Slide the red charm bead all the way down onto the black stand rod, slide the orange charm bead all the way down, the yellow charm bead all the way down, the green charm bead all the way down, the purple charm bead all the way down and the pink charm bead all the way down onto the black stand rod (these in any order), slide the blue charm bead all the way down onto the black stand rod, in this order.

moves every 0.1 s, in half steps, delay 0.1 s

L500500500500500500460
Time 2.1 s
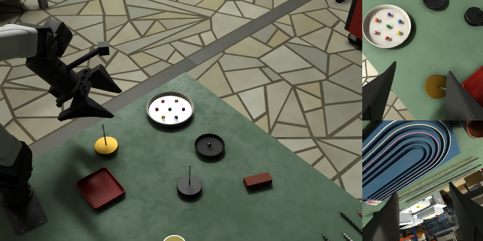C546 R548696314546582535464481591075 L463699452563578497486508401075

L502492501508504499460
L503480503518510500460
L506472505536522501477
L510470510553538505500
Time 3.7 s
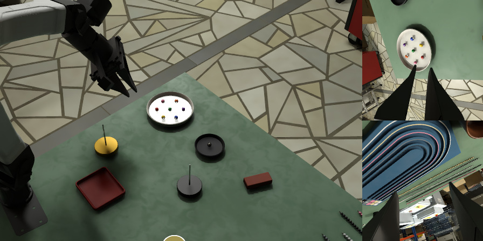C546 R548696314546582535464481591075 L473698461554583513417555494019

L516534544567584529500
L516532549567586529500
L516532549564586529500
L516530549563586531500
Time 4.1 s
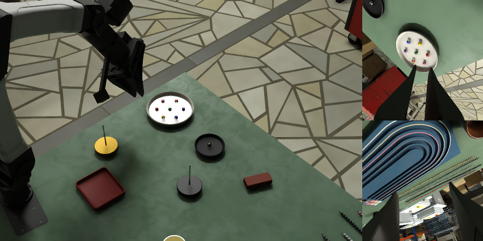C546 R548696314546582535464481591075 L477703464550585516418540540019

L517530545560586531500
L520532542557584531500
L521538538548576529500
L523544535537564527500
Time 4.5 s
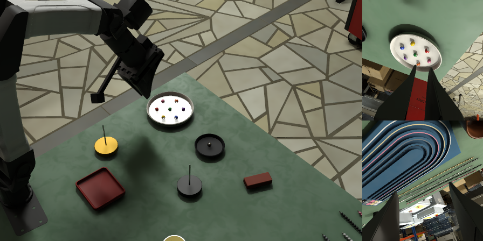C546 R548696314546582535464481591075 L480707469545587519438515577019

L522544530526548521500
L518538525516532515500
L512528517510518510500
L507516513
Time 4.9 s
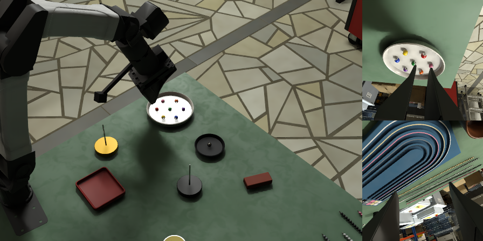C546 R548696314546582535464481591075 L483714471540590518456501590019

hold
hold
L504500508
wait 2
L508508506
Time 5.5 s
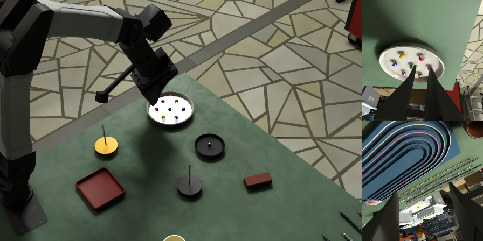C546 R548696314546582535464481591075 L484716472539590518458499591019

L516520505
L519532505
L519538505503500500500
L513534506
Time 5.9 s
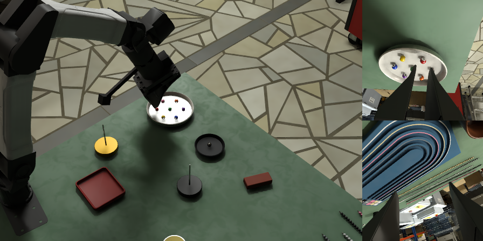C546 R548696314546582535464481591075 L485719472538591518459499591019

L512526507
L509516508
hold
hold
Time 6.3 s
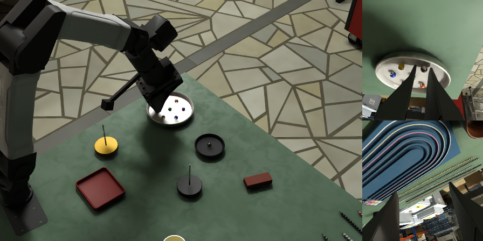C546 R548696314546582535464481591075 L487722472538591518460499592019

hold
L502502504501498498481
hold
L502504501
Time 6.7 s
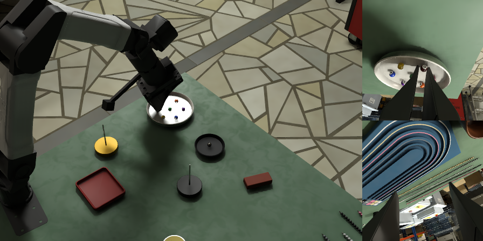C546 R548696314546582535464481591075 L487723472539590518460499591009

L502502501
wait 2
L500498500500496500500
L502484494495492493500
L506466487487484487500
L512452469468470482500
L519448448446458477500
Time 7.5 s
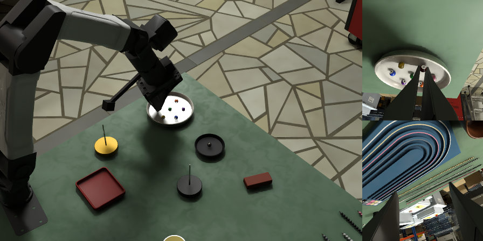C546 R548696314546582535464481591075 L487721472540590519458500591009

L521448430427448479500
L520450408411444482500
L520450393402442487500
L520452380397444493500
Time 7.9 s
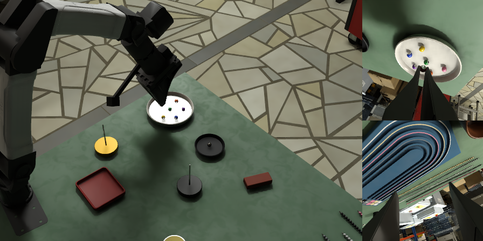C546 R548696314546582535464481591075 L490713468548588508442524578009

L521450376393446501500
L524446375391450507500
L526446379391452514500
L525444381393454521500
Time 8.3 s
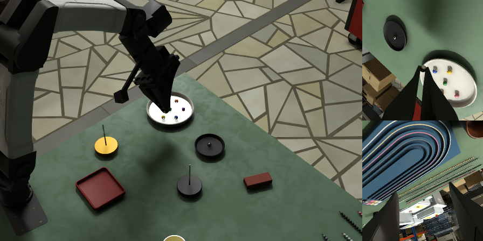C546 R548696314546582535464481591075 L493708454552584482429554545009

L524446385392456528500
L522448391394458535500
L520452403396460542500
L519454410398462546500
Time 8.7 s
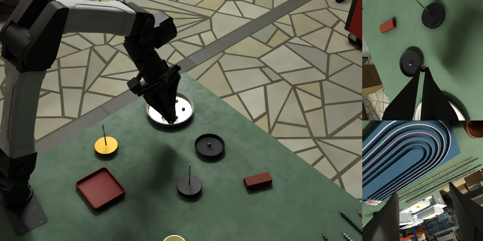C546 R548696314546582535464481591075 L497702437549572451417556499009

L520460418401466551500
L522468422407470554500
L521482424421478552500
L521494427435488548500
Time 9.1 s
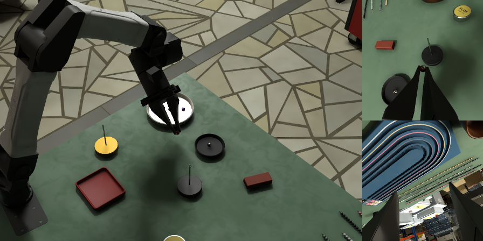C546 R548696314546582535464481591075 L499699426543559432410532471009

L518506440453494536500
L516512459469498526500
L511508478480498515500
hold
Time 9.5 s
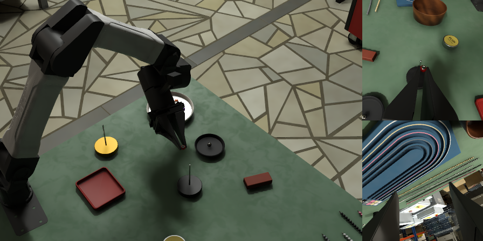C546 R548696314546582535464481591075 L502701416534547419407505463009

L505498497
hold
hold
L510502485
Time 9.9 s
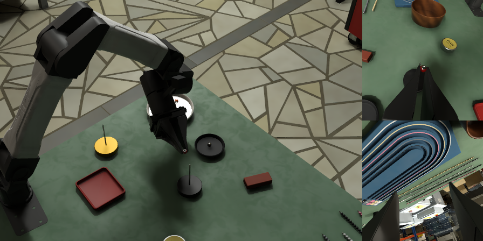C546 R548696314546582535464481591075 L503701415534546418407502463009

L516510474
L520514470
L522512476
L520508488
